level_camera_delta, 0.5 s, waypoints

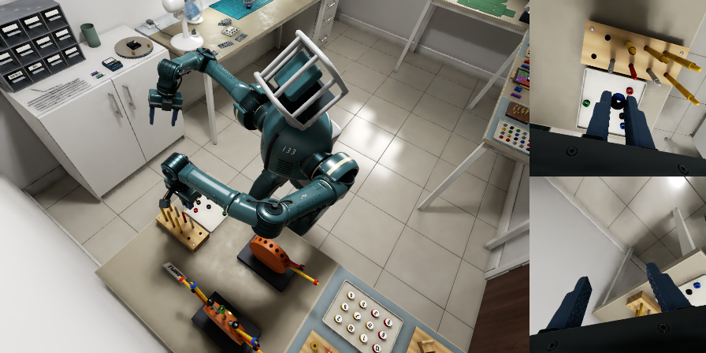R -336 796 809, -27 94 -21, 90 32 28, 67. L -204 865 494, 1 100 0, -81 1 59, 17. Base. Camera 1036, 5 81 58, 100 -7 0

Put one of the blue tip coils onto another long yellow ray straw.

R500500500500500500500 L461476457500500501494 B500500500
